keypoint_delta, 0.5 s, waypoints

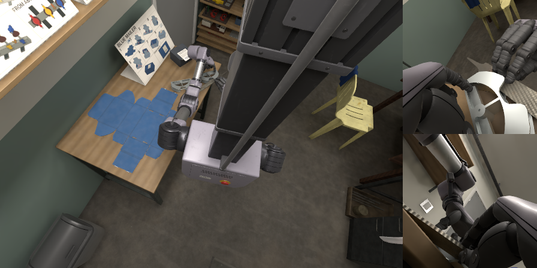R 214 1103 922, -66 7 75, -9 -100 1, 0, tips 16 39 124, 21 53 125, 5 53 125, -11 54 121, -29 50 109. L 152 1085 982, 0 100 1, -90 1 -43, 54, tips 19 -3 125, 25 -100 126, 5 -43 74, -11 -40 66, -27 -37 60. Base. Camera 1940, 9 90 42, 99 -10 0

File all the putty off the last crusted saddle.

R500500501500500501500500501t506535482i498478489m500488493r500498499l500500500 L495506496468501511536499489t491519495i501482493m500500500r500500500l500500500 B500500500
